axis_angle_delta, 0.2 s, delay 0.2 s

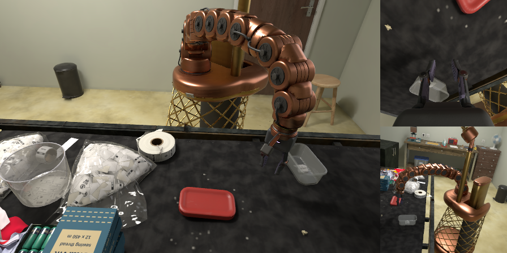R 318 633 108, 2 -3 -100, 15 -99 3, 38. Camera 851 847 608, -55 -61 -57, -75 67 1

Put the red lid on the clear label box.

position: 7.1 -1.4 -0.2; rotation: -0.05 -0.04 1.00 17.8; gripper: 3.0
